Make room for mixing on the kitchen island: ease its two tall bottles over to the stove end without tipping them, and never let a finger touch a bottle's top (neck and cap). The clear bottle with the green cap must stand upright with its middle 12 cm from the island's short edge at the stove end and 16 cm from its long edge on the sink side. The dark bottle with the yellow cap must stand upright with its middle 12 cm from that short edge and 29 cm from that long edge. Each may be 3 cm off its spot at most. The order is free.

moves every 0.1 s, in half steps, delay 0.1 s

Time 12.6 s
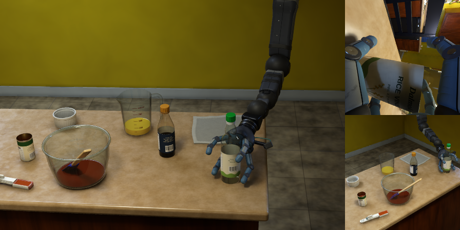C528 R531748633452532418427434517127t500427647i570500646m500570647r430500647e587716745

R508496515
R510494516
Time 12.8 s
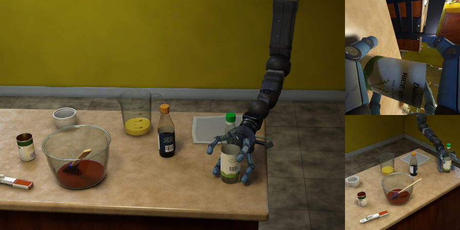C528 R532748634452532418427434517125t500429647i570500646m500570647r430500647e587717746

R511494520
R514492523
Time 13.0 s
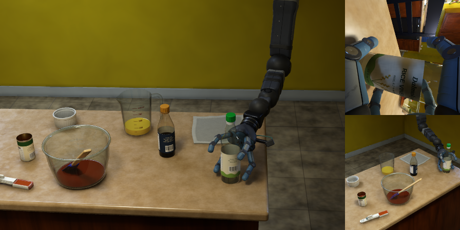C528 R533748636452532418427434517125t500429647i570500646m500570647r430500647e588717748

R518490528
R521488534
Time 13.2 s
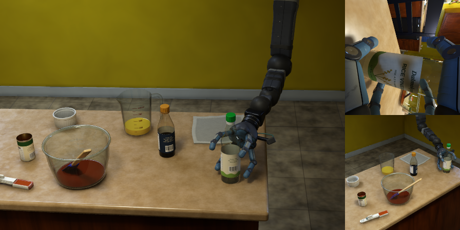C528 R535747639452532418427434517125t500429647i570500646m500570647r430500647e590718751

R523486541
R531484550
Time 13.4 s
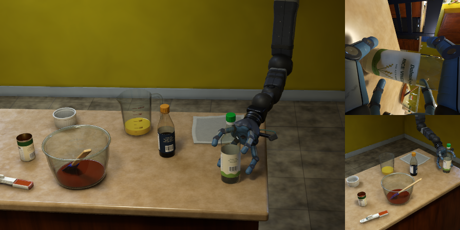C528 R537746642452532418426434517125t500429647i570500646m500570647r430500647e591720755

R536478560
R527478576
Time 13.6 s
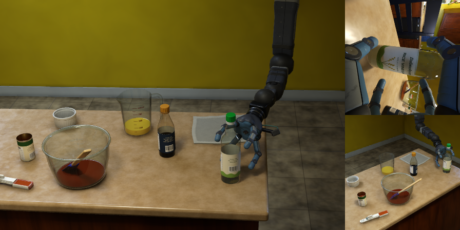C528 R540744647452533418426434517125t500429647i570500646m500570647r430500647e593721761

R507480590
R476488593499502502500
